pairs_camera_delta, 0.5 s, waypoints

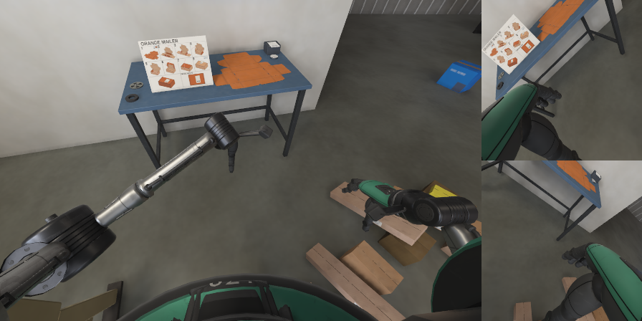R 331 135 551, 0 64 77, -9 -76 64, 96, tips 15 -12 123, 21 106 124, 4 106 125, -13 107 122, -28 104 102. L -34 -19 630, 0 64 77, 9 76 -64, 96, tips 15 12 123, 21 -106 124, 4 -106 125, -13 -107 122, -28 -104 102. Base. Head -5 50. Camera 701, 0 -64 -77

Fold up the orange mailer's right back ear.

R: position x=+0 y=+0 z=+1 rotation rx=-0.1 ry=+0.0 rz=+0.0 | L: position x=+0 y=+0 z=+1 rotation rx=-0.1 ry=+0.0 rz=+0.0 | base forward=+52 left=-6 turn_left=+0.6 | head pan=+0.1 tilt=+0.0
